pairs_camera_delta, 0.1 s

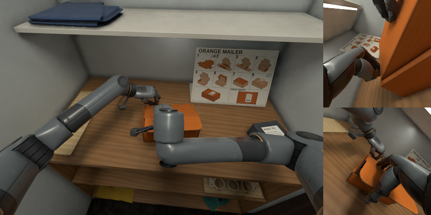R -7 67 569, -1 57 82, -5 -82 57, 96, tips 17 -13 122, 29 107 123, 6 107 124, -18 107 121. L -36 -21 745, 31 46 83, -93 33 16, 0, tips 16 -41 123, 24 -52 125, 6 -51 124, -13 -41 61. Base. Head 0 46. Camera 597, 0 -70 -72

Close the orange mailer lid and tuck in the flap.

R: position x=+1 y=+2 z=+0 rotation rx=-1.8 ry=+0.0 rz=+0.0 thumb thumb_x=+0 thumb_y=+1 thumb_z=+0 index index_x=+0 index_y=+0 index_z=+0 middle middle_x=+0 middle_y=-1 middle_z=+1 ring ring_x=+0 ring_y=+0 ring_z=+0 | L: position x=+0 y=+3 z=-3 grip=+1 thumb thumb_x=+1 thumb_y=-3 thumb_z=+0 index index_x=+0 index_y=+2 index_z=-1 middle middle_x=+0 middle_y=+2 middle_z=+0 ring ring_x=+0 ring_y=+0 ring_z=+0 | base forward=+0 left=+0 turn_left=+0.0
